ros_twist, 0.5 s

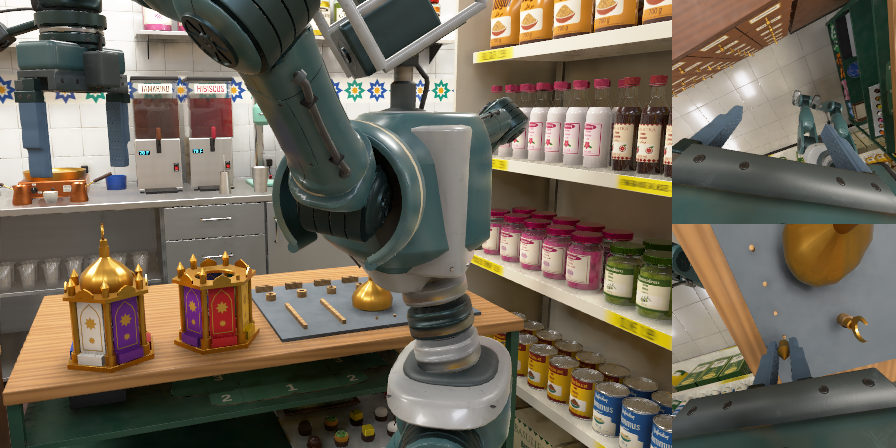R 102 -608 94, -1 0 -100, 54 -84 0, 16. L 305 359 484, 0 0 -100, 0 -100 0, 110. Base. Camera -164 897 538, 31 -93 -19, -95 -32 -1

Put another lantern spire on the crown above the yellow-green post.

right_twist: {linear: {x: 0.183, y: 0.120, z: 0.069}, angular: {x: 0.00, y: 0.00, z: -0.46}}
right_gripper: {position: 0.000}
left_twist: {linear: {x: 0.000, y: 0.000, z: 0.000}, angular: {x: 0.00, y: 0.00, z: 0.00}}
left_gripper: {position: 0.110}
cmd_vel: {linear: {x: 0.000, y: 0.000}, angular: {z: 0.000}}
